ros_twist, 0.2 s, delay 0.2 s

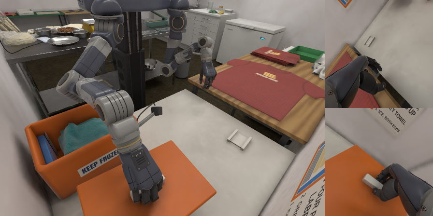R 632 -418 157, 1 -1 -100, 100 -5 1, 16, tips 16 28 124, 22 59 126, 4 59 125, -13 58 121, -27 57 109. L 332 221 112, -9 4 -100, -92 39 10, 35, tips 15 -21 125, 24 -72 125, 6 -72 125, -10 -41 66, -21 -39 59. Base. Camera 799 -543 597, -57 54 -62, 66 75 5

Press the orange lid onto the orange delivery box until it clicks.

right_twist: {linear: {x: -0.162, y: -0.027, z: 0.177}, angular: {x: -0.03, y: -0.02, z: 0.06}}
right_gripper: {position: 0.001}
right_thumb: {thumb_x: 0.000, thumb_y: 0.000, thumb_z: 0.000}
right_index: {index_x: 0.000, index_y: 0.000, index_z: 0.000}
right_middle: {middle_x: 0.000, middle_y: 0.000, middle_z: 0.000}
right_ring: {ring_x: 0.000, ring_y: 0.000, ring_z: 0.000}
right_little: {little_x: 0.000, little_y: 0.000, little_z: 0.000}
left_twist: {linear: {x: 0.000, y: 0.000, z: 0.000}, angular: {x: 0.00, y: 0.00, z: 0.00}}
left_gripper: {position: 0.035}
left_thumb: {thumb_x: 0.000, thumb_y: 0.000, thumb_z: 0.000}
left_index: {index_x: 0.000, index_y: 0.000, index_z: 0.000}
left_middle: {middle_x: 0.000, middle_y: 0.000, middle_z: 0.000}
left_ring: {ring_x: 0.000, ring_y: 0.000, ring_z: 0.000}
left_little: {little_x: 0.000, little_y: 0.000, little_z: 0.000}
cmd_vel: {linear: {x: 0.000, y: 0.000}, angular: {z: 0.00}}
